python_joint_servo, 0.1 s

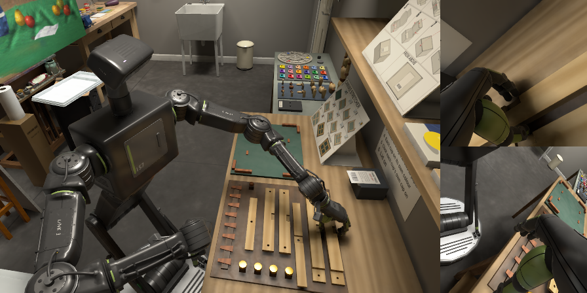R joints 82 45 -90 109 118 -72 -71, 347 -99 154, 0 1 -100, -62 78 0, 96, tips 15 -12 123, 21 106 124, 4 106 125, -13 107 122, -28 104 102. L joints 70 29 -88 55 45 -54 66, 676 282 27, 0 0 -100, -91 -41 0, 47, tips 15 -15 124, 23 -78 125, 6 -78 125, -10 -40 66, -22 -39 60. Torso joints 443. Base. Camera 707 -465 926, -45 65 -61, 83 55 -3
right.servo_j([1.434, 0.781, -1.566, 1.909, 2.053, -1.252, -1.233])
right.gripper.move(0.096)
right.move_thumb(0.015, -0.012, 0.123)
right.move_index(0.021, 0.106, 0.124)
right.move_middle(0.004, 0.106, 0.125)
right.move_ring(-0.013, 0.107, 0.122)
right.move_little(-0.028, 0.104, 0.102)
left.servo_j([1.229, 0.514, -1.528, 0.952, 0.782, -0.942, 1.158])
left.gripper.move(0.047)
left.move_thumb(0.015, -0.015, 0.124)
left.move_index(0.023, -0.078, 0.125)
left.move_middle(0.006, -0.078, 0.125)
left.move_ring(-0.010, -0.040, 0.066)
left.move_little(-0.022, -0.039, 0.060)
torso.move(0.443)
base.move(0.000, 0.000, 0.000)

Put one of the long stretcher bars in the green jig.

left.servo_j([1.228, 0.514, -1.528, 0.951, 0.781, -0.941, 1.159])
left.gripper.move(0.046)
left.move_thumb(0.015, -0.018, 0.124)
left.move_index(0.023, -0.076, 0.125)
left.move_middle(0.006, -0.075, 0.125)
left.move_little(-0.021, -0.039, 0.060)
